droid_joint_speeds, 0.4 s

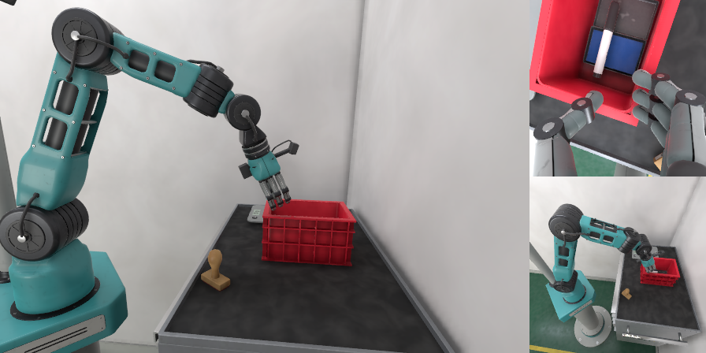R joints 37 15 105 -13 36 90, 458 -252 158, 42 -8 -91, -42 -90 -11, 27, tips 0 -21 121, 19 20 123, 0 20 123, -19 20 123. Camera 25 -715 350, 63 75 -21, 77 -64 2

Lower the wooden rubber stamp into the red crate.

[0.06, -0.45, 0.57, 0.30, -0.13, -0.91, 0.75, 0.000, 0.000, 0.000, 0.000, 0.000, 0.000, 0.000, 0.000, 0.000, 0.000, 0.000, 0.000]
